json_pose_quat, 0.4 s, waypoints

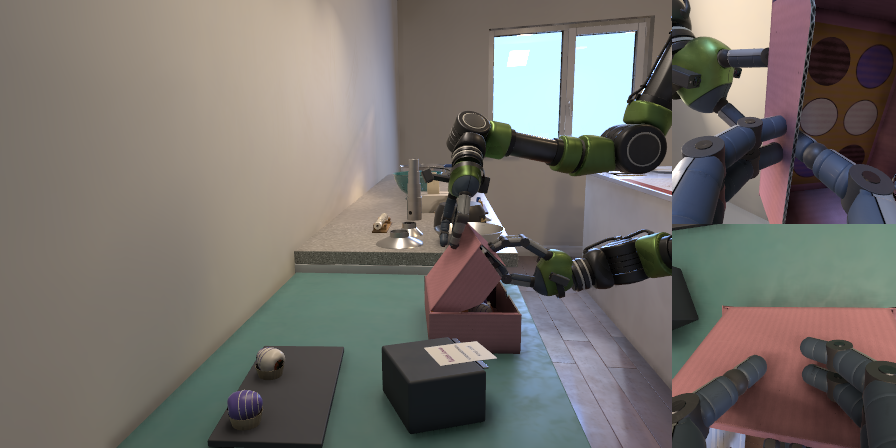R 598 10 180, 20 24 -95, 18 -96 -20, 26, tips 0 -22 145, 12 21 147, -12 21 146. L 517 5 157, 92 5 38, 38 2 -92, 0, tips 0 9 145, 12 -6 146, -12 -6 145. Base. Camera 608 979 394, 22 -96 -18, -98 -21 -4
{"right": {"position": [0.598, 0.010, 0.180], "rotation": [0.111, -0.984, -0.080, -0.113], "gripper": 0.026, "thumb": [0.000, -0.022, 0.145], "index": [0.012, 0.021, 0.147], "middle": [-0.012, 0.021, 0.146]}, "left": {"position": [0.517, 0.005, 0.157], "rotation": [0.602, -0.404, 0.383, -0.573], "gripper": 0.000, "thumb": [0.000, 0.009, 0.145], "index": [0.012, -0.006, 0.146], "middle": [-0.012, -0.006, 0.145]}, "base": [0.000, 0.000, 0.000]}

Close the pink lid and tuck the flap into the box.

{"right": {"position": [0.595, 0.010, 0.174], "rotation": [0.112, -0.984, -0.080, -0.113], "index": [0.012, 0.022, 0.146], "middle": [-0.012, 0.020, 0.147]}, "left": {"position": [0.509, 0.006, 0.140], "rotation": [0.527, -0.511, 0.472, -0.488], "gripper": 0.006, "thumb": [0.000, 0.014, 0.145], "index": [0.012, -0.011, 0.146], "middle": [-0.012, -0.011, 0.145]}}
